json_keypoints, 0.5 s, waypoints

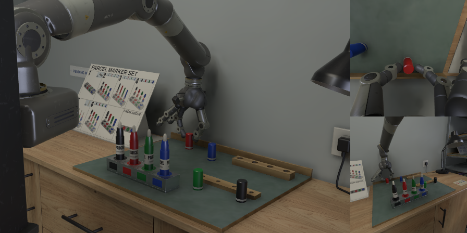R 777 -168 67, 3 5 -100, 42 90 6, 33, tips 0 -29 175, 30 125 157, 0 27 178, -30 125 157. Base. Camera -653 -564 480, 93 29 -23, 31 -95 2
{"arm": {"points": [773.9, -174.9, 186.7, 766.0, -192.2, 65.3, 788.4, -144.4, 68.5], "thumb": [0.0, -29.3, 175.5], "index": [30.3, 124.8, 156.7], "middle": [0.0, 26.9, 177.8], "ring": [-30.3, 124.7, 156.8]}, "base": [0.0, 0.0, 0.000]}

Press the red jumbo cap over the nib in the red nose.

{"arm": {"points": [773.8, -174.8, 186.7, 768.5, -186.7, 65.7, 785.8, -149.9, 68.1], "thumb": [0.0, -24.8, 175.5], "index": [30.3, 125.0, 156.5], "middle": [0.0, 20.7, 177.7], "ring": [-30.3, 123.9, 156.9]}, "base": [0.2, 0.0, 0.000]}
